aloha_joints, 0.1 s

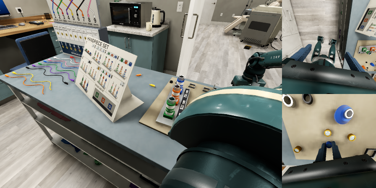R joints 51 116 -95 65 -54 62 0, 73 -764 28, 0 -1 -100, 87 49 -1, 19. L joints 150 10 -109 80 -32 97 -117, 352 7 401, 0 0 -100, 0 -100 0, 110. Torso joints 374. Base. Head -47 38. Camera 88 -63 455, 54 -58 -62, -73 -68 0
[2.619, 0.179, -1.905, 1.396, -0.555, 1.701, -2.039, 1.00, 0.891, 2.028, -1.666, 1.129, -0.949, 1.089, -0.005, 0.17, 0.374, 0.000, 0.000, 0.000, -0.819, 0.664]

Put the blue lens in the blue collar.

[2.619, 0.181, -1.905, 1.397, -0.555, 1.701, -2.040, 1.00, 0.873, 2.045, -1.630, 1.160, -0.962, 1.099, 0.007, 0.13, 0.374, 0.000, 0.000, 0.000, -0.819, 0.664]
